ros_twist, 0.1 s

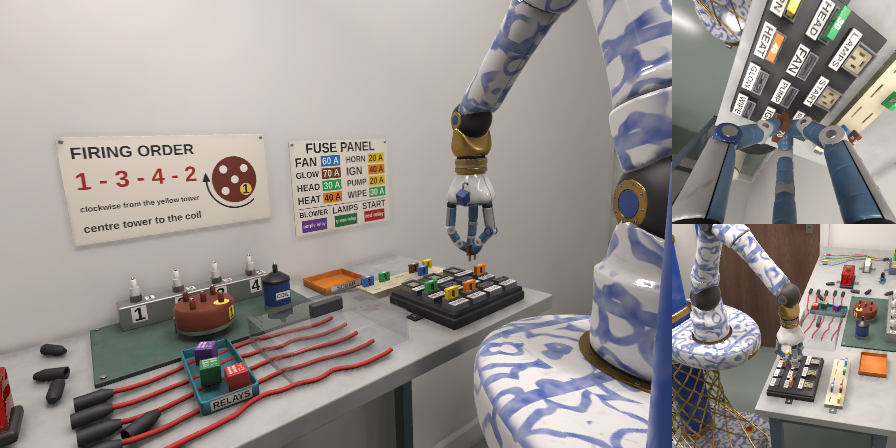R 455 -27 110, 4 -2 -100, 95 31 3, 0, tips 0 -11 144, 6 4 143, -3 4 145. Base. Camera -212 417 304, 96 -24 -17, -25 -97 -6

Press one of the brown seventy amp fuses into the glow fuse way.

twist: {linear: {x: -0.100, y: -0.002, z: -0.065}, angular: {x: 0.00, y: 0.00, z: 0.00}}
gripper: {position: 0.049}
thumb: {thumb_x: 0.000, thumb_y: 0.000, thumb_z: 0.000}
index: {index_x: 0.000, index_y: 0.000, index_z: 0.000}
middle: {middle_x: 0.000, middle_y: 0.000, middle_z: 0.000}
cmd_vel: {linear: {x: 0.000, y: 0.000}, angular: {z: 0.00}}
